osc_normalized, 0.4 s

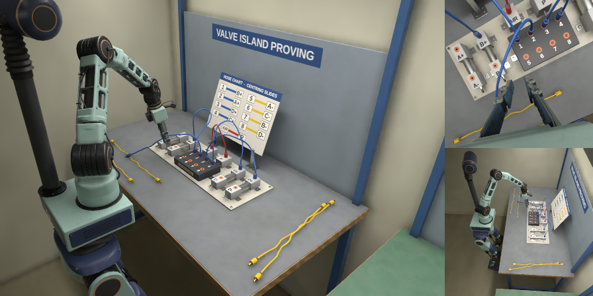R 472 310 134, 22 -5 -97, -21 -98 0, 30. Base. Camera -257 -981 899, 56 67 -48, 77 -63 2

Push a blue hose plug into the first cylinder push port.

[-0.205, 0.337, 0.014, 0.106, 0.325, -0.299, 0.57, 0.000, 0.000, 0.000]
